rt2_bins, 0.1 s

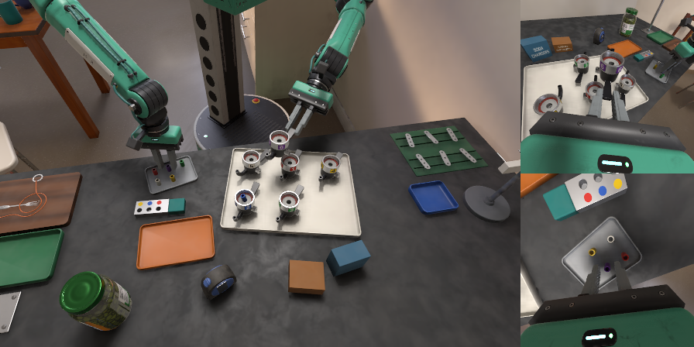R 362 -647 31, 9 -11 -99, -80 -61 -1, 28. L 591 -371 121, 11 -87 -49, -99 -13 0, 17. Camera 902 -853 655, -41 46 -79, 74 67 0

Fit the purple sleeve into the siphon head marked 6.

0 128 129 128 128 128 128 255 128 128 128 128 128 128 255
